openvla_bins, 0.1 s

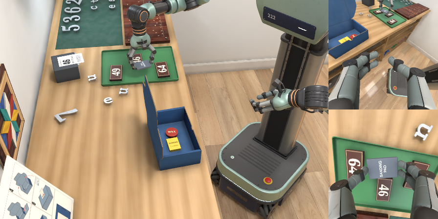R -101 -214 1745, 5 80 60, -94 24 -24, 65, tips 0 -42 145, 12 39 147, -12 40 147. L 341 -33 1389, -60 2 80, 63 -61 48, 22, tips 0 20 145, 12 -19 147, -12 -19 146. Base. Camera 1957, 0 -72 -69

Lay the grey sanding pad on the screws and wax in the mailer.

133 133 120 128 128 128 101 128 128 128 128 128 128 128 128 128 128 128 128 128 128 128 44 128 128 128 128 128 128 128 128 128 128 128 128
